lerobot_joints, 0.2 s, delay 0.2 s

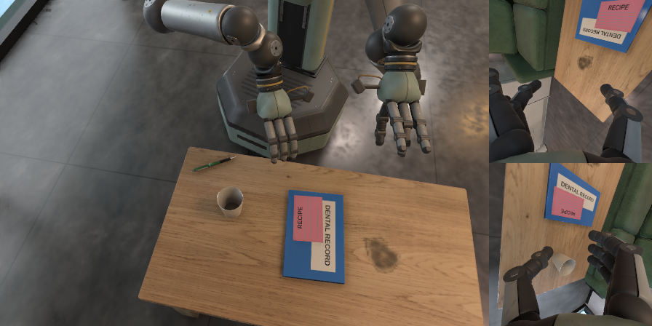R joints 72 -7 -68 85 -78 -45 120, 540 238 176, 45 41 -79, 58 53 61, 56, tips 0 -37 145, 23 36 146, 0 36 146, -23 36 147. L joints 5 32 14 142 41 -114 -9, 467 459 260, 65 31 -70, -60 -36 -71, 96, tips 0 59 146, 23 -102 129, 0 -55 147, -23 -101 131. Torso joints 341. Camera 961 411 874, -43 -28 -86, -49 87 -4
{"right_j1.pos": 71.9, "right_j2.pos": -6.9, "right_j3.pos": -67.8, "right_j4.pos": 84.5, "right_j5.pos": -78.0, "right_j6.pos": -45.4, "right_j7.pos": 119.9, "right_grip.pos": 44, "right_thumb_x.pos": 0.0, "right_thumb_y.pos": -37.5, "right_thumb_z.pos": 144.8, "right_index_x.pos": 23.0, "right_index_y.pos": 36.0, "right_index_z.pos": 146.2, "right_middle_x.pos": 0.0, "right_middle_y.pos": 35.9, "right_middle_z.pos": 146.5, "right_ring_x.pos": -23.0, "right_ring_y.pos": 35.8, "right_ring_z.pos": 146.6, "left_j1.pos": 4.9, "left_j2.pos": 31.8, "left_j3.pos": 14.2, "left_j4.pos": 142.3, "left_j5.pos": 41.4, "left_j6.pos": -114.0, "left_j7.pos": -9.2, "left_grip.pos": 77, "left_thumb_x.pos": 0.0, "left_thumb_y.pos": 59.2, "left_thumb_z.pos": 145.7, "left_index_x.pos": 23.0, "left_index_y.pos": -102.3, "left_index_z.pos": 128.9, "left_middle_x.pos": 0.0, "left_middle_y.pos": -55.0, "left_middle_z.pos": 146.9, "left_ring_x.pos": -23.0, "left_ring_y.pos": -100.5, "left_ring_z.pos": 131.1, "t1.pos": 340.6}

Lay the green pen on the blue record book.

{"right_j1.pos": 81.6, "right_j2.pos": 5.7, "right_j3.pos": -76.4, "right_j4.pos": 99.7, "right_j5.pos": -78.3, "right_j6.pos": -36.3, "right_j7.pos": 135.7, "right_grip.pos": 45, "right_thumb_x.pos": 0.0, "right_thumb_y.pos": -37.4, "right_thumb_z.pos": 144.7, "right_index_x.pos": 23.0, "right_index_y.pos": 35.5, "right_index_z.pos": 146.3, "right_middle_x.pos": 0.0, "right_middle_y.pos": 36.2, "right_middle_z.pos": 146.5, "right_ring_x.pos": -23.0, "right_ring_y.pos": 36.1, "right_ring_z.pos": 146.6, "left_j1.pos": 3.9, "left_j2.pos": 32.5, "left_j3.pos": 0.7, "left_j4.pos": 144.0, "left_j5.pos": 46.9, "left_j6.pos": -108.7, "left_j7.pos": 4.2, "left_grip.pos": 55, "left_thumb_x.pos": 0.0, "left_thumb_y.pos": 48.2, "left_thumb_z.pos": 145.0, "left_index_x.pos": 23.0, "left_index_y.pos": -102.2, "left_index_z.pos": 129.5, "left_middle_x.pos": 0.0, "left_middle_y.pos": -37.0, "left_middle_z.pos": 137.1, "left_ring_x.pos": -23.0, "left_ring_y.pos": -102.3, "left_ring_z.pos": 129.6, "t1.pos": 341.8}
